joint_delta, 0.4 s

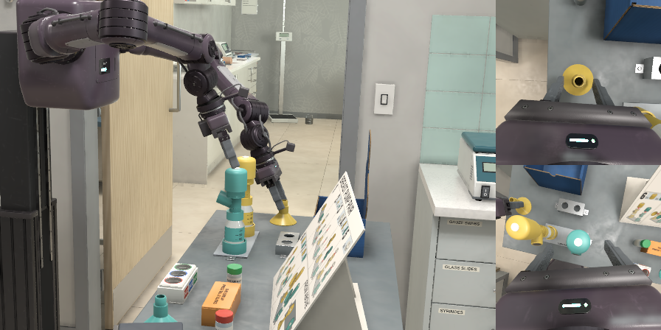R joints 102 37 -107 116 -66 -15 -32, 488 -85 1109, 36 12 -93, 32 -95 0, 100. L joints 73 43 -106 84 -40 -25 -56, 582 218 918, 42 -1 -91, -2 -100 0, 56. Torso joints 890. Base. Camera 809 -1736 1471, -16 96 -22, 98 17 3

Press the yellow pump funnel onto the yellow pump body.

R512499512499487513504500 L489486497473517506489500 B500500500
